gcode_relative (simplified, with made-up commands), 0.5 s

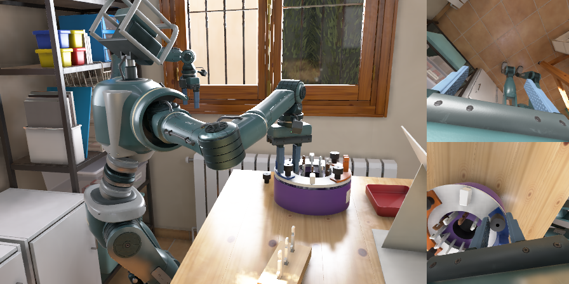R 318 -433 119, -2 0 -100, -97 25 2, 32. L 384 325 186, 0 0 -100, 0 -100 0, 110. Base. Camera -310 -1176 465, 46 85 -27, 88 -48 -3

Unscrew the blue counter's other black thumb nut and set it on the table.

T1 G91 G1 X0.0 Y0.0 Z0.0 A0.1 B0.1 C-1.7 S20.1
